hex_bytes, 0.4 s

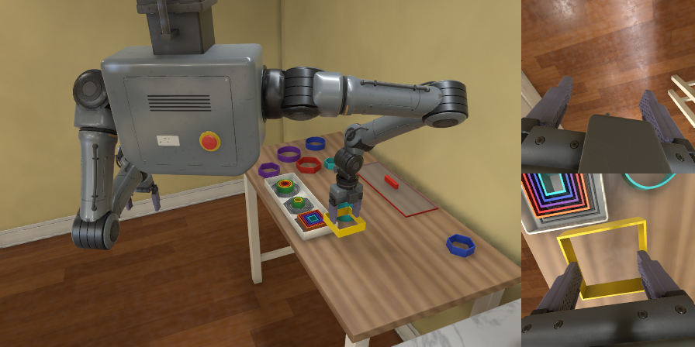R 240 789 1043, 0 100 0, 93 0 36, 75. L -454 781 1135, 0 100 0, 99 0 -13, 94. Base. Camera 1753, -2 51 86, 100 5 0

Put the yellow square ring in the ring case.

C2F5DB8AE7FE7FB8462B9800800800800800800000800800800
